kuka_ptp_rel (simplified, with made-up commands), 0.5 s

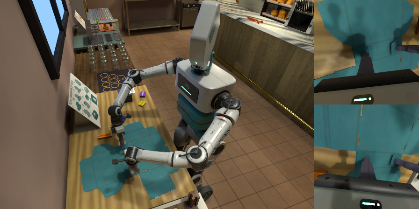R joints 75 26 -94 72 -85 62 -136, 542 -73 22, 2 34 -94, 3 94 34, 0. L joints 74 27 -90 68 -85 65 -144, 549 92 22, -1 -34 -94, -3 -94 34, 0. Torso joints 369. Base. Camera 681 703 1008, -34 -69 -64, -90 44 0

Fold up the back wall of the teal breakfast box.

R: PTP_REL {A1 8.16, A2 1.04, A3 1.20, A4 5.15, A5 0.99, A6 8.92, A7 5.90}
R: GRIP(0.1)
L: PTP_REL {A1 7.90, A2 1.66, A3 1.05, A4 5.89, A5 0.57, A6 8.34, A7 6.19}
